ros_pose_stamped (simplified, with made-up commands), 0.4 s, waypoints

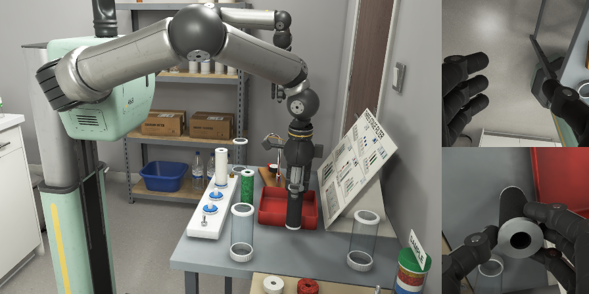R 602 -97 998, 0 6 -100, 11 99 6, 33, tips 0 -23 144, 23 17 145, 0 28 147, -23 16 144. L 523 549 1103, 1 -1 -100, 11 -99 1, 52, tips 0 36 145, 23 -33 147, 0 -34 146, -23 -34 146. Base. Camera 572 -973 1429, -18 92 -34, 98 19 0
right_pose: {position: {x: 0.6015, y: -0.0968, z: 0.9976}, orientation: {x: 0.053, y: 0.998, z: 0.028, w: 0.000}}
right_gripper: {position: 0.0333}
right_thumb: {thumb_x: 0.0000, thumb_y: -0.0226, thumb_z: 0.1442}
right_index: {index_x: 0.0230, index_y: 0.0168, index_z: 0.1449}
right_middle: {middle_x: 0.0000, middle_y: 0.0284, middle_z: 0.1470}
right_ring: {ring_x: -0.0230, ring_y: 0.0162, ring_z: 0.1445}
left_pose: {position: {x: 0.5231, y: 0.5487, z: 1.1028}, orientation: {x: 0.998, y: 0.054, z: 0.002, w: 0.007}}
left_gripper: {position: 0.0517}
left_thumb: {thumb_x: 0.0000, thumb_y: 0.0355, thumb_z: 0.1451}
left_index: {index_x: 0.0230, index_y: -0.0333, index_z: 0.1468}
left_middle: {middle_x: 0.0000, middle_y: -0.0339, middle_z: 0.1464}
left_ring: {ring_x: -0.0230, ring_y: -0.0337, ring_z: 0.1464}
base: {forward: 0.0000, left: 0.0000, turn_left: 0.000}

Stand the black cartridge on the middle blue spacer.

right_pose: {position: {x: 0.6015, y: -0.0968, z: 1.0016}, orientation: {x: 0.053, y: 0.998, z: 0.028, w: -0.004}}
right_gripper: {position: 0.0186}
right_thumb: {thumb_x: 0.0000, thumb_y: -0.0098, thumb_z: 0.1402}
right_index: {index_x: 0.0230, index_y: 0.0157, index_z: 0.1440}
right_middle: {middle_x: 0.0000, middle_y: 0.0113, middle_z: 0.1428}
right_ring: {ring_x: -0.0230, ring_y: 0.0140, ring_z: 0.1437}
left_pose: {position: {x: 0.5228, y: 0.5482, z: 1.1032}, orientation: {x: 0.998, y: 0.054, z: 0.002, w: 0.007}}
left_gripper: {position: 0.0519}
left_thumb: {thumb_x: 0.0000, thumb_y: 0.0361, thumb_z: 0.1451}
left_index: {index_x: 0.0230, index_y: -0.0327, index_z: 0.1461}
left_middle: {middle_x: 0.0000, middle_y: -0.0342, middle_z: 0.1461}
left_ring: {ring_x: -0.0230, ring_y: -0.0334, ring_z: 0.1465}
base: {forward: 0.0000, left: 0.0003, turn_left: 0.000}
